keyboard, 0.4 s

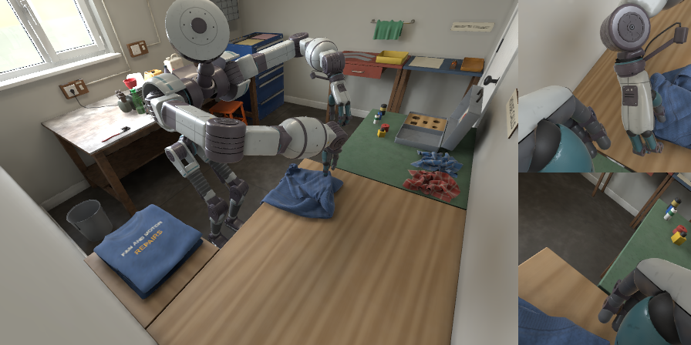R 268 736 895, -7 99 -12, 48 14 87, 48, tips 21 23 153, 30 92 155, 5 92 155. L 320 555 1033, 0 100 0, -30 0 95, 51, tips 21 -23 154, 30 -94 155, 5 -93 155. Base. Camera 797, -5 63 77, 100 8 0

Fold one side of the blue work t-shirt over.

R> f10 L> x1
